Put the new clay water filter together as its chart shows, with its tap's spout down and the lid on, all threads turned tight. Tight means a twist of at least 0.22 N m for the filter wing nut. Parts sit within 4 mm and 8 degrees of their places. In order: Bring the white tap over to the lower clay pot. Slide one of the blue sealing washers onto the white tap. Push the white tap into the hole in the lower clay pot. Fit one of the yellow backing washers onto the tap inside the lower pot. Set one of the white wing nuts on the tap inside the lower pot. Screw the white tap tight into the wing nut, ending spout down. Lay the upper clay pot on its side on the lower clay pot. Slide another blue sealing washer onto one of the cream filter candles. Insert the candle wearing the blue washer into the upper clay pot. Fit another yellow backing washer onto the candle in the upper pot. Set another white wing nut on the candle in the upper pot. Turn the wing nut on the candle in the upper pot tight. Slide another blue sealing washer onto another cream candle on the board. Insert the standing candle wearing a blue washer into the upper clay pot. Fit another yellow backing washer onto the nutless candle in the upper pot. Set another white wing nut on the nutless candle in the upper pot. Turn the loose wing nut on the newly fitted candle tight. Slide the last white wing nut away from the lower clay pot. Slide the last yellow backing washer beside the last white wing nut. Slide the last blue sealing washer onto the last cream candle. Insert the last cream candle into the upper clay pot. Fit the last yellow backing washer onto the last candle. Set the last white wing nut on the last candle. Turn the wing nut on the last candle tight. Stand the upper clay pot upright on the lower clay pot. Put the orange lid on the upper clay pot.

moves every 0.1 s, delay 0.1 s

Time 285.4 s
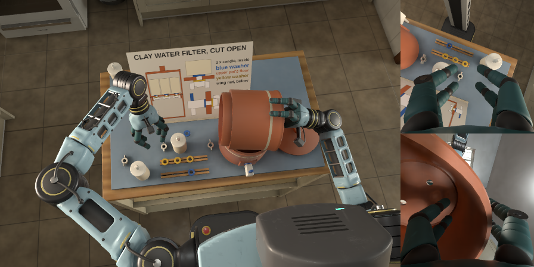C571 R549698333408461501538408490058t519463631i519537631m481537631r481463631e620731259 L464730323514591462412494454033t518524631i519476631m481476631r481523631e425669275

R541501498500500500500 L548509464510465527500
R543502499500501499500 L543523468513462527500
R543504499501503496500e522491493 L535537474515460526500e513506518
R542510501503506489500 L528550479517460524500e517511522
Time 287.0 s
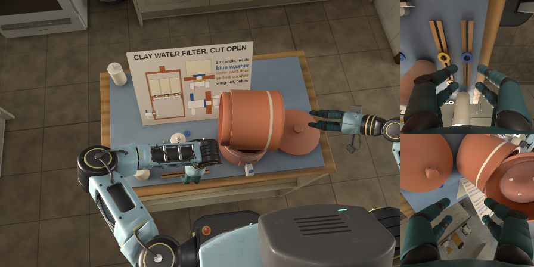C571 R598728339429559539429437468058t519463631i519537631m481537631r481463631e654706244 L489763304469595497510500401033t518524631i519475631m481476631r481524631e438681288

R504504500
hold
hold
hold
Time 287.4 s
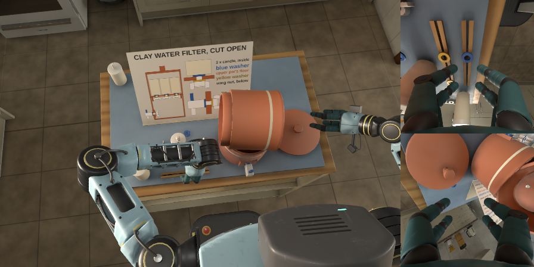C571 R600731340438567541421447468058t519463631i519537631m481537631r481463631e656704244 L489763304469595497510500400033t518524631i519475631m481476631r481524631e438681288

hold
hold
L499500499
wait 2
L499505499
L499509499
L498517499
L498521500
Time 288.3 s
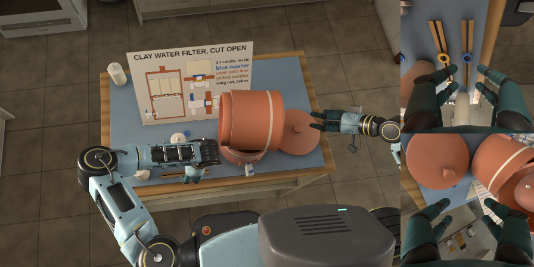C571 R600731340438567541421447468058t519463631i519537631m481537631r481463631e656704244 L489764304469595497510500401033t518524631i519475631m481476631r481524631e438682288

L499521499
L499517499
L499511499
hold
